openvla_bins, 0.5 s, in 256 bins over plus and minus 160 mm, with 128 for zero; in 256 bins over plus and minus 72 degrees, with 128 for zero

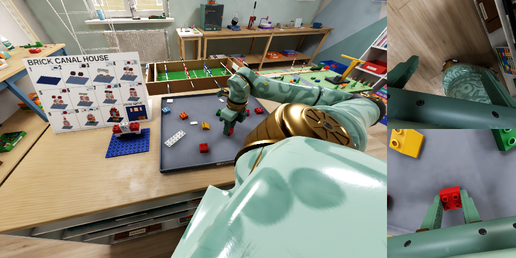R 150 3 550, 0 70 72, 70 -51 50, 30. L -352 494 307, 0 70 72, 53 -61 59, 110. Base. Head -58 46. Camera 1230, 0 -69 -72

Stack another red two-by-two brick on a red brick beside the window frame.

36 105 112 128 108 106 45 128 128 128 128 128 128 255 128 128 128 128 128
